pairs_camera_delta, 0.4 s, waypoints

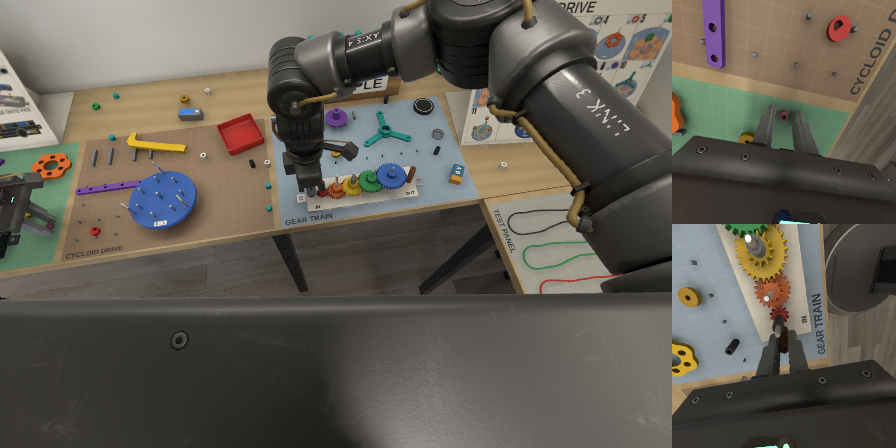R -57 -84 680, 0 42 91, 16 90 -42, 12. L -648 2 677, 0 42 91, 16 90 -41, 24. Base. Camera 630, 0 -42 -91

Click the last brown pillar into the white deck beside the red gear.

R: position x=+0 y=-2 z=-4 rotation rx=+0.2 ry=+0.1 rz=-0.1 grip=-12 | L: position x=+0 y=+1 z=-2 | base forward=+0 left=+0 turn_left=+0.0
